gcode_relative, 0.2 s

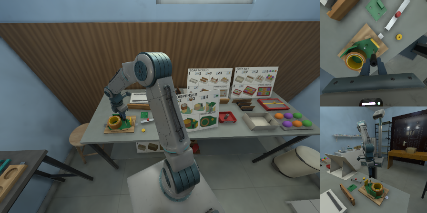R 539 152 146, 0 0 -100, -87 -49 0, 20. Base. Head -25 46. Camera -3 116 732, 63 -29 -72, -42 -91 0

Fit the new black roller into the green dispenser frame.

G91 G1 X-0.4 Y-0.6 Z-8.1 A0.0 B0.0 C0.0 S0.1
